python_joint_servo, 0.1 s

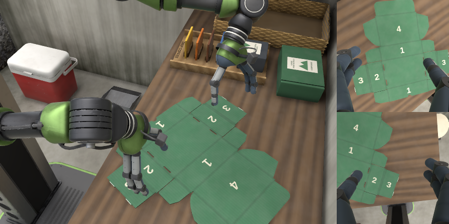R joints -9 6 101 36 -79 99, 571 -84 1062, 33 -1 -94, -7 -100 -2, 110, tips 0 -64 145, 12 63 147, -12 63 147. L joints 11 42 43 46 -109 36, 701 207 1072, 25 -34 -91, -66 -74 10, 110, tips 0 64 146, 12 -63 147, -12 -63 147. Torso joints 840. Base. Camera 742 -440 1687, -23 63 -74, 94 34 0
right.servo_j([-0.164, 0.100, 1.759, 0.627, -1.386, 1.721])
right.gripper.move(0.110)
right.move_thumb(0.000, -0.064, 0.145)
right.move_index(0.012, 0.063, 0.147)
right.move_middle(-0.012, 0.063, 0.147)
left.servo_j([0.188, 0.742, 0.759, 0.808, -1.899, 0.628])
left.gripper.move(0.110)
left.move_thumb(0.000, 0.064, 0.146)
left.move_index(0.012, -0.063, 0.147)
left.move_middle(-0.012, -0.063, 0.147)
torso.move(0.840)
base.move(0.000, 0.000, 0.000)

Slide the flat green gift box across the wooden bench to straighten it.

right.servo_j([-0.278, 0.124, 1.785, 0.527, -1.221, 1.997])
right.move_thumb(0.000, -0.064, 0.146)
left.servo_j([0.255, 0.731, 0.820, 0.881, -1.896, 0.693])
